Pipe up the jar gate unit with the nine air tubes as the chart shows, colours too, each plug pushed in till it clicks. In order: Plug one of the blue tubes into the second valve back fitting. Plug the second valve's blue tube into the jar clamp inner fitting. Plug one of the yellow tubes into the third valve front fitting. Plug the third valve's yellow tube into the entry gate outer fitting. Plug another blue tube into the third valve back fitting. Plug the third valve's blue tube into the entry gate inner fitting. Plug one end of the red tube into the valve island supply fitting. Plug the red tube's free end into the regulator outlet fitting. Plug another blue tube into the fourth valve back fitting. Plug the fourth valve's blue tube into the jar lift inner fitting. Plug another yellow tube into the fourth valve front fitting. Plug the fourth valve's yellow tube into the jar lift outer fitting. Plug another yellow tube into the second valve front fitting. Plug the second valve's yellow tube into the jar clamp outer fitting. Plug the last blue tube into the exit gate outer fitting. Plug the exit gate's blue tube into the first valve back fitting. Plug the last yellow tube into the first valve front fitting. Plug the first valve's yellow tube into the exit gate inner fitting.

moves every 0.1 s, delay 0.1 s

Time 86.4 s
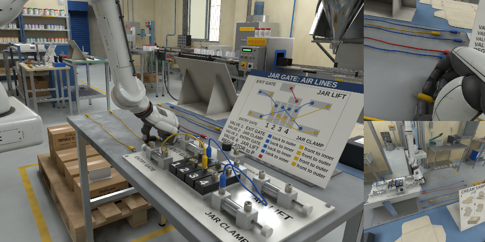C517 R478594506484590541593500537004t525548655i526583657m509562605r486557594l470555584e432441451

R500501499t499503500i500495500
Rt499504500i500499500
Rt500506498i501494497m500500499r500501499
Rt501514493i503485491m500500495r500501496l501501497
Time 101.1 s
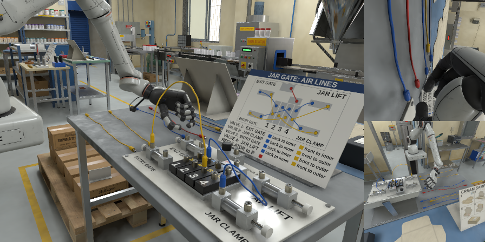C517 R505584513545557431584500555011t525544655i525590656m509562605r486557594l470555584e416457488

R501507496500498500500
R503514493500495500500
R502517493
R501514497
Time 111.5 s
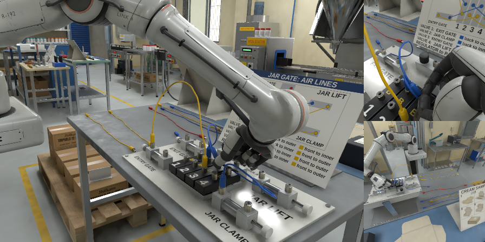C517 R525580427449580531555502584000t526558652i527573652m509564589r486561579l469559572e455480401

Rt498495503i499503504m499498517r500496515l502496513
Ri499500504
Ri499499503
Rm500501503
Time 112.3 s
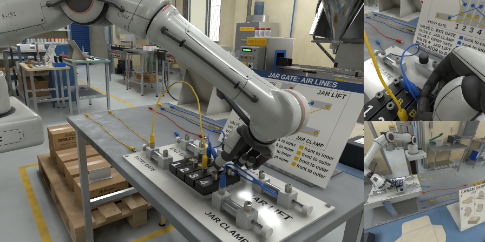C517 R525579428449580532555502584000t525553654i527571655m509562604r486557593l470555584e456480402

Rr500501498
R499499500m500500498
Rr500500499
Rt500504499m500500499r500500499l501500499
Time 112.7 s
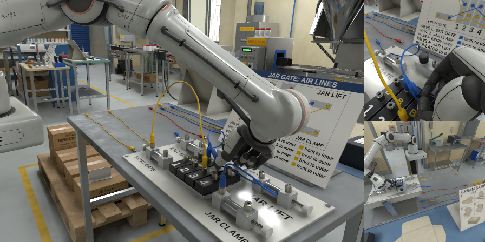C517 R525579427449580531555502584000t525555654i527572655m509562602r486558590l470556582e456480401

Rm500500499r500500499
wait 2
R498499501t500501499i500501500
Rt499495500i499509501m500500502r500500502l500499502
R498498501t499490500i498515501m500500503r500500503
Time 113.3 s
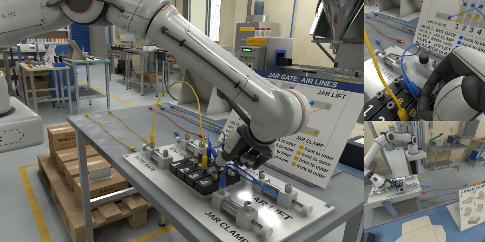C517 R525579427449580531555502584000t525555654i527572655m509562601r486558590l470556581e455480401

R499497500t500489501i498516502m500500503r500500503l500500503
R503490497t500491501m499500503r500500503l500500502
R509480494t499494501i499504500
R512471492t500497500m500500501
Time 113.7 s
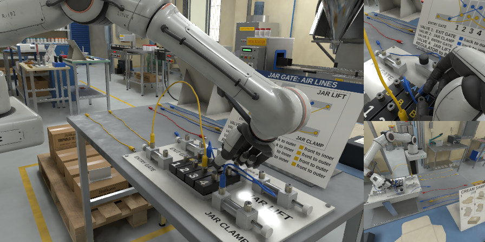C517 R525577427449580531555502584010t525544655i525589657m509562604r486557593l470556584e455480401

R510468494t500501500
R508466495
R506465495i500499500
R505466496
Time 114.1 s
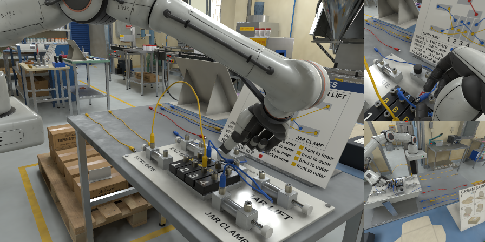C517 R531564424449580531555502584012t524543655i525590657m509562605r486557594l469555584e455479401

R505466496
R503476498
R500490499
hold
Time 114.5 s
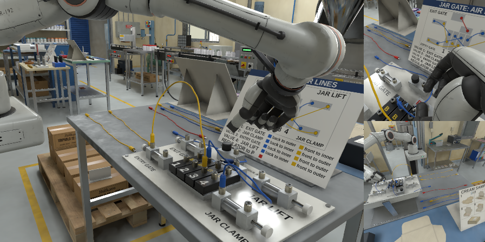C517 R533551422449580531555502584011t525543655i525590657m509562605r486557594l469555584e454477401

hold
R495499512
R490498524
R484497538500501500500
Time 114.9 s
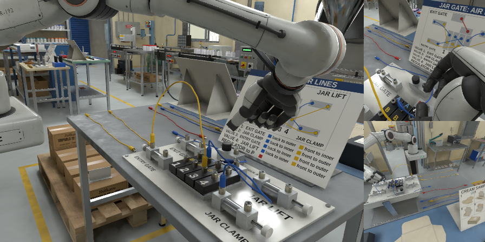C517 R533551424449580532555502583011t525543655i525590657m509562605r486557594l469555584e454476401

R481497545500503499500
R480497549500504499500
R480497548500505499500
R480497548500506499500
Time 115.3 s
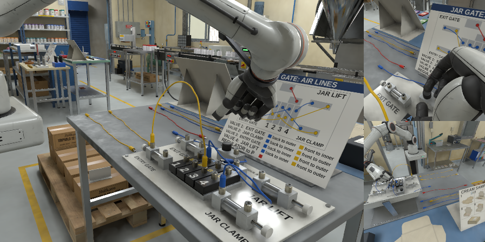C517 R526550443450580533558502582011t525543655i525590657m509562605r486557594l469555584e449459410

R480496549500507499500
R480497549500507499500
R479497549500507498500
R479497549500507498500
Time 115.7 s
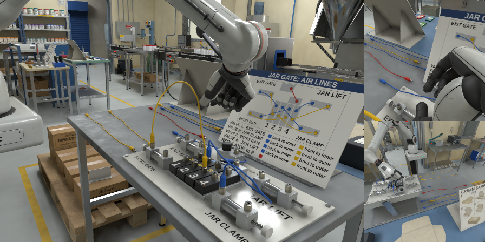C517 R518550465454580537565502576011t525543655i525590657m509562605r486557594l469555584e442446420

R479498549501508499500
R480504549501508499500
R481510547500508499500
R482519544500507499500
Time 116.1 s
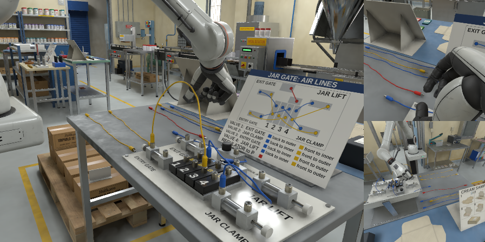C517 R510550487459581542573501568011t525543655i525590657m509562605r486557594l469555584e434437429

R483527540500507498500
R485536534501507498500
R487542530501507499500
R490545525500506499500
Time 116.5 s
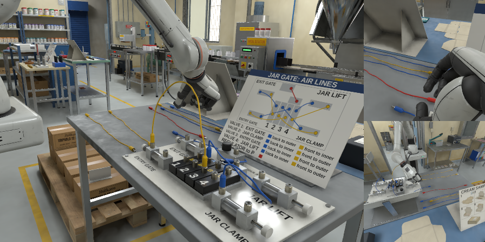C517 R504562505464582546580501561011t525543655i525590657m509562605r486557594l469555584e433438437

R492545521500505498500
R493539517501504498500
R494529512
R497515506500502499500
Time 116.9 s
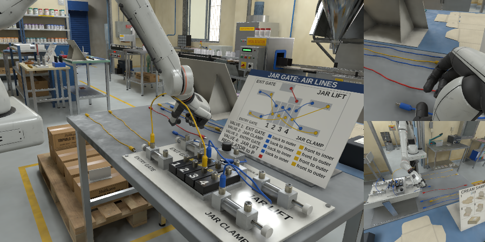C517 R501581515468582548583501555011t525543655i525590657m509562605r486557594l469555584e439446445

R500505501
hold
hold
R499499500
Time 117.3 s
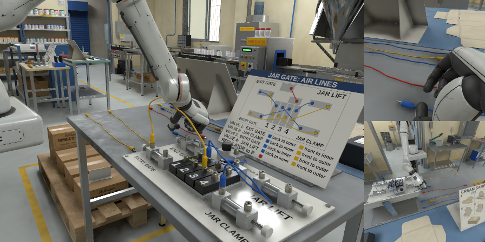C517 R500585517469582548584500554011t525543655i525590657m509562605r486557594l469555584e440449447

hold
R494503507
R484512519
R480518522
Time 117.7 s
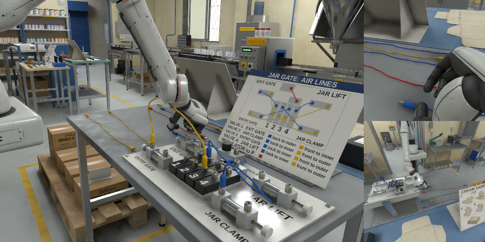C517 R498586519469582548584500554011t525543655i525590657m509562605r486557594l469555584e440449448

R487517514500500500500
R495512505500500500500
R498508501
R499505500
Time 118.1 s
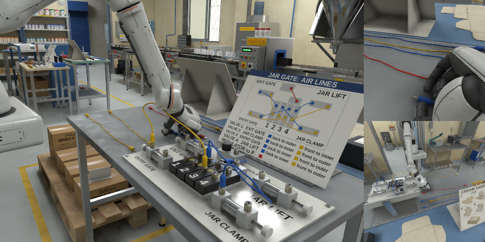C517 R494593525469582548584501554011t525543655i525590657m509562605r486557594l469555584e441453453

R499504499
hold
R499501499l501500500
hold
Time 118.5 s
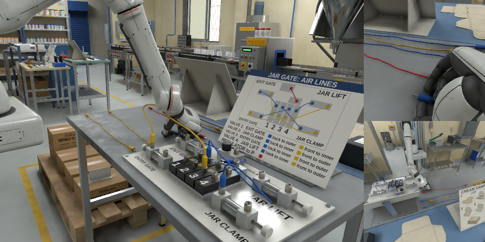C517 R494594525469582548584500554011t525543655i525590657m509562605r486557594l470555584e442454453

hold
Rt499505500i500495500
hold
Ri501495500
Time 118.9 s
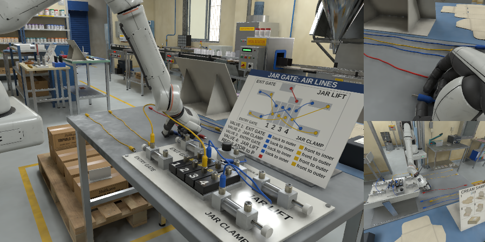C517 R494594525469582548584500554007t525546655i525587657m509562605r486557594l470555584e442454453

Rt500503500i501495500
Rt499502500i500495500
Rt499503500i500495500
R499500499t499503500i500495500
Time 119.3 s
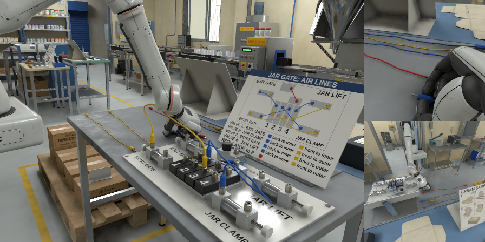C517 R494595525469582548584500554001t525549655i526581657m509562605r486557594l470555584e442454453

Rt500503499i501496498r500500499
Rt501512494i503487493m500500496r500500496l500501497
Rt502521489i504480487m500499495l500500496
R499497499t502523488i504478486m500500495r500500496l501501496
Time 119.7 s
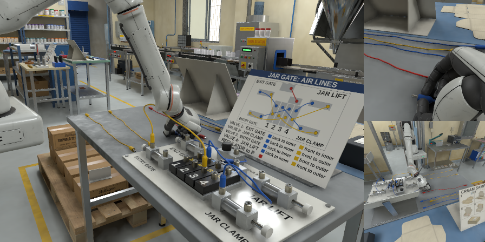C517 R494595525469582548584500554000t525551654i527578656m509562603r486557592l470556583e442454453

R499492499m500500495r500500496l501501496
R500482499t502519490i502482489m500500496r500500496
R500470499t502515493i502486492m500500496r500501496l500501497
R501461499500499500500t502512495i501489495m500500496r500501496l500501497
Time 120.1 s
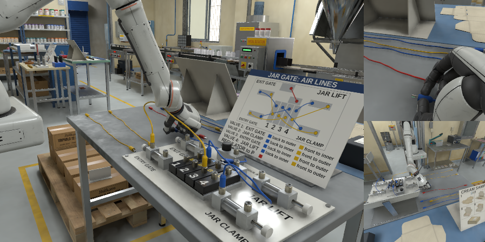C517 R494589524469582548584500554000t525551654i528578656m509561597r486557587l470557578e440452452

R502458498t502514493i501486493m500500496r500501496l500501497
R503458497t502517492i503484491m500500496r499501496l500501497
R503457496500498501500t502519490i503482489m500501496r499501496l500501497
R503458496t503521489i504481488r499501497
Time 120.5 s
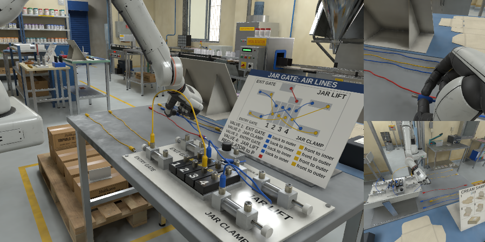C517 R495572523469582548584500554000t524551655i526578656m509562591r486559582l469559574e432441449

R504458496500498500500t503523487i504479486m500502498r500502498l500501499
R504457496500497500500
R504458496r500502499
R504458496500498501500
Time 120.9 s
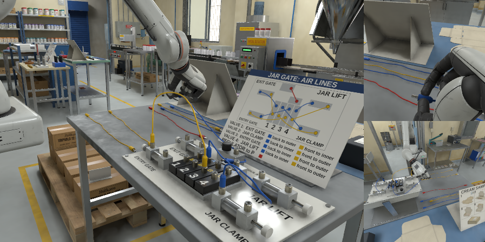C517 R497553522468582547582500557000t524551655i527578656m509564589r486560579l469560572e424432444

R504457496500498501500
R504457496500498500500
R503457497500497500500
R500458501
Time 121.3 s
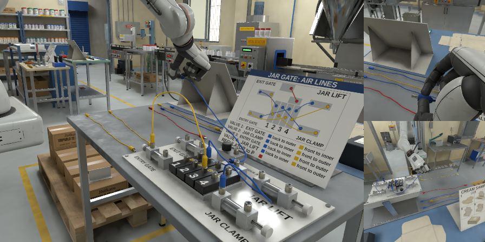C517 R499535520467582546581500558000t524551655i527578656m509564589r486561579l469560572e417426440

R496460506500498500500
R490463514500497500500
R484468521
R479478527500498501500
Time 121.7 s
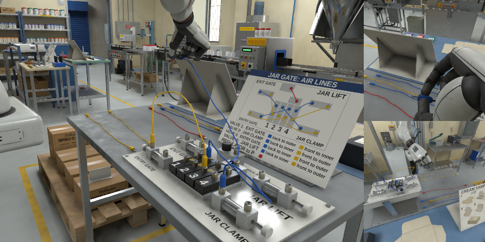C517 R496519524465582545579500561000t524551655i527578656m509564589r486561579l469560572e410422439

R476486530501497500500
R475493532501497500500
R475496533t503522489i503480488
R475497532501498500500t503517491i503484490m500501499r499501499l500500499
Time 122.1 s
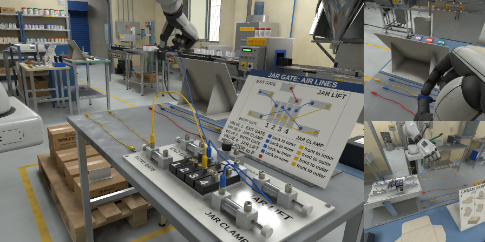C517 R487514538463582544577501563000t524551655i527578656m509564589r486561579l469560572e405420441

R474498532t502515492i502486492
R475498532500498500500t503518491i504484490
R474498533500498500500t503520490i504482489m500500501l501500500
R474498532501498500500t503522488i504480487m500499501
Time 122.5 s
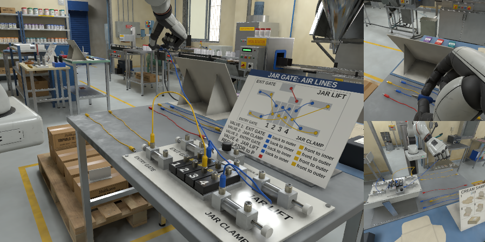C517 R476513553462582542575501566000t524551655i526578656m509565588r485562578l468560571e402420445

R474499532t503520490i504481489
R475501532501498500500t503522488i504479487
R475504532t503520490i503481489
R476509531501498500500t503522488i504479487
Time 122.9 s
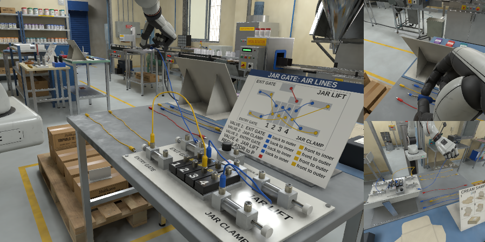C517 R465514568460582541573501568000t524551655i527578657m509564589r485562578l468560571e401421450

R476512530t504523487i504478486l501499501
R479517528501499500500r500500501
R481521526501499499500
R482526524501498499500i505479486
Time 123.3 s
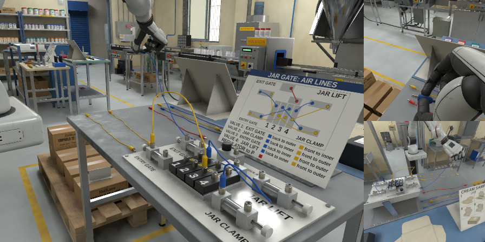C517 R456521582459582540571501570000t524551655i526578657m509564589r485561579l469559572e401424458

R484530522
R486532519501499500500
R487532518501499500500
R488533517501499500500
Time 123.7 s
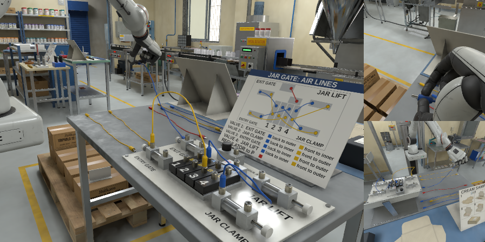C517 R449534592458582539569500572000t524551655i526578657m509564589r485561580l469559572e403430467

R487534517501499500500
R488534517
R488534517501499500500
R489534517
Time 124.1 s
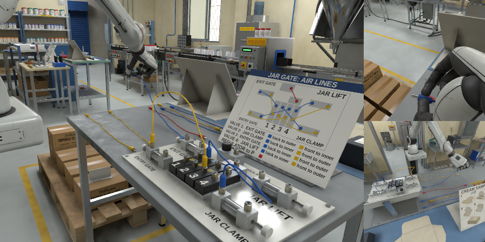C517 R442552602457582538567501574000t524551655i526578656m509564589r485561580l469559572e407440479

R489534517501499499500
R488534518
R488534517501500500500
R489535516500500500500
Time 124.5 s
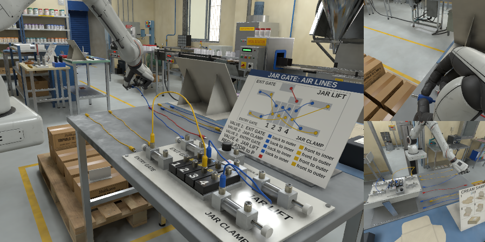C517 R437565609457582537565500576000t524551655i526578656m509564589r485561580l469559572e408448486

R491536515
R492535513501500499500
R493536510
R496532507501500500500
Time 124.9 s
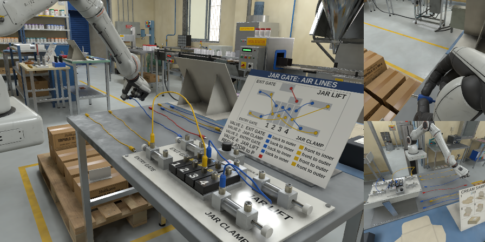C517 R433581616456582536564501576000t524551655i526578656m509564589r485561580l469559572e408460495

R498525504
R501517501
R501510499
R501506499t503521488i505480487r500500499
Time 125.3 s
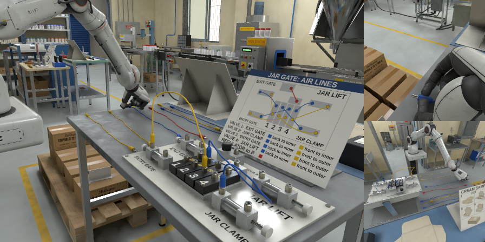C517 R432592617456582536564501577000t524551655i526578656m509564589r485561580l469559572e409469499

Rt502517491i503484490m500501499r500501498l500501499
Rt501513494i502488493m500501498r500501497l500501498
Rt501511495i500490494r500501499l500501499
Rm500499500l501500500
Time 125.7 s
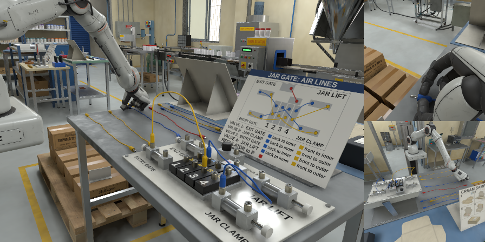C517 R432593618456582537564500576000t524551655i528578657m509565587r486562578l468560571e409471499

Rr500500501l501499501
R501498498
R502498497
hold
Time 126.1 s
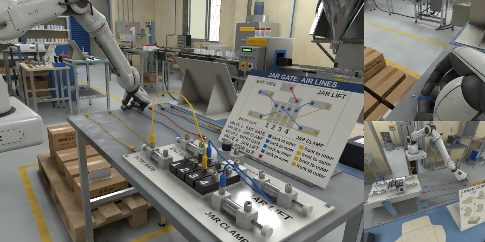C517 R432593617456582537565500576000t524551655i526578657m509564588r486562579l468559571e409471499

hold
hold
R500498499t501506497i501494497m500500501
R500497499t500501500i500499500m500500501
Rt500499500i500501500m500500499
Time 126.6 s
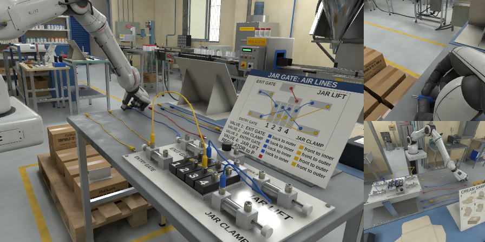C517 R433593617456582537565500576000t524551655i526578657m509564588r486562579l468559571e410470499

R500497498t500499500i500501500m500500499
R499495498t500498499i500502499
R500490499t500498499i499502499
R500479499t501493499i499510499m500499506r500499502l500499502
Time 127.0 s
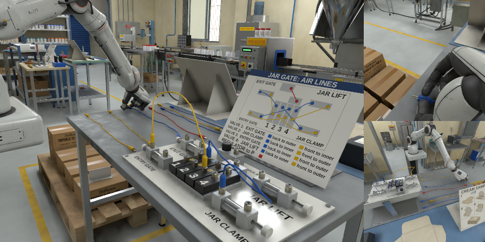C517 R433592617456582537565500576002t523549655i526580657m509564587r486562579l468559571e409470499

R499468498499500499500t501495500i499509500m500497510r500497509l501497507
R499463498497501498500m500497511r500498506l501498505
R499465499496502498500m500500509r500498509l501498508
R499472498495501498500m500501507r500498507
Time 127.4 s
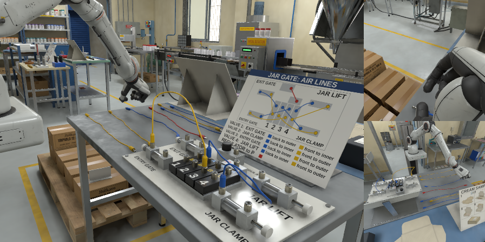C517 R433580617458583536565500576011t524543654i525589656m509561597r486559586l469557577e407461496

R499475498496501498500m499501505r500498506l501499506
R500478498496501498500r500500503
R500481497496501498500
R501482496496501498500m500500501r500500501
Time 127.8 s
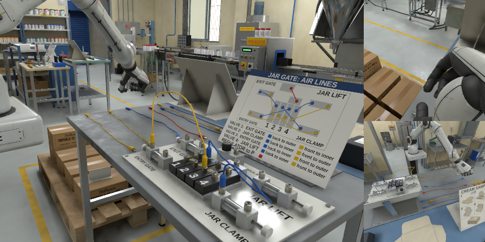C517 R433569617461586532567503574011t524543655i525590656m509561604r486557593l470555584e404454493

R501481495496501498500
R502480494496502498500
R503481492495502498500
R506480489494502497500
